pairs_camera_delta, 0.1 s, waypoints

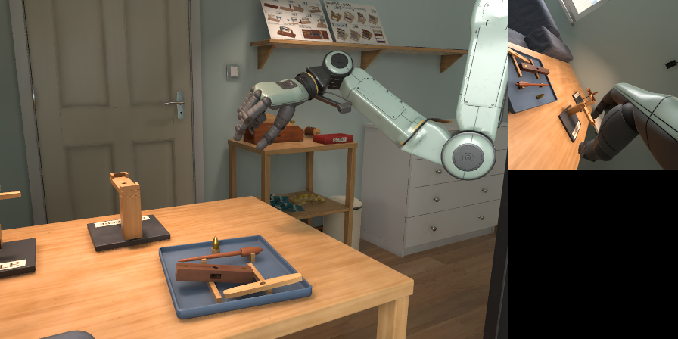R -9 -70 922, -56 79 25, -65 -24 -72, 37, tips 20 16 149, 20 91 150, 8 53 90, -14 48 80. Base. Camera 1124, 0 -98 -20

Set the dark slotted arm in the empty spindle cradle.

position x=-6 y=+44 z=-65 rotation rx=+7.3 ry=-14.1 rz=+4.8 grip=-8 thumb thumb_x=+0 thumb_y=+2 thumb_z=-1 index index_x=+0 index_y=-5 index_z=+0 ring ring_x=+0 ring_y=+0 ring_z=+0 | base forward=+0 left=+0 turn_left=+0.0
